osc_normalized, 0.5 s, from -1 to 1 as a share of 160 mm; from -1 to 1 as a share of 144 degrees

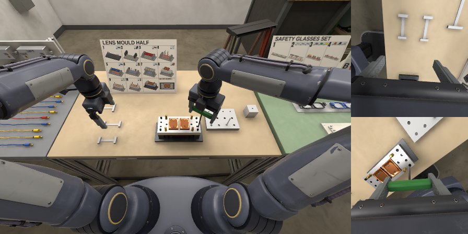R 369 -102 205, 0 0 -100, -56 -83 0, 83. L 388 278 187, 0 0 -100, 100 0 0, 110. Base. Head 0 55. Camera 44 0 656, 57 0 -82, 0 -100 0

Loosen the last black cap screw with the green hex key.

[0.075, 0.002, 0.054, -0.001, 0.000, -0.427, -0.27, 0.000, 0.000, 0.000, 0.000, 0.000, 0.000, -1.00, 0.000, 0.000, 0.000, 0.000, 0.000]
